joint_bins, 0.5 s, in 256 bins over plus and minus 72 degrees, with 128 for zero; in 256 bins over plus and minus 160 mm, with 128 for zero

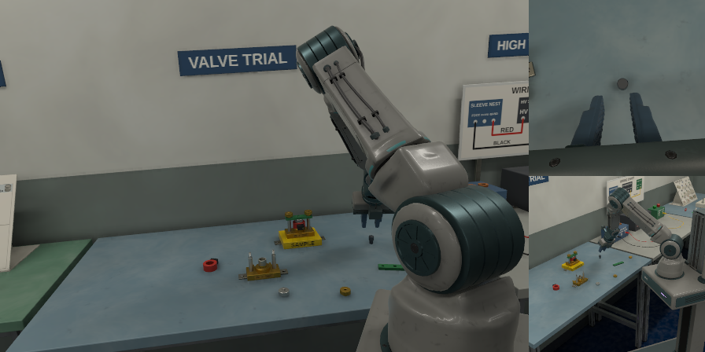R joints 41 48 -39 111 -69 -23 -95, 258 -565 83, 17 -53 -83, -95 -32 0, 26. Torso joints 567. Base. Camera 74 470 489, 44 -87 -24, -90 -44 -6

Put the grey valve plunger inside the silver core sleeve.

130 132 128 126 132 125 125 61 128 128 128 128
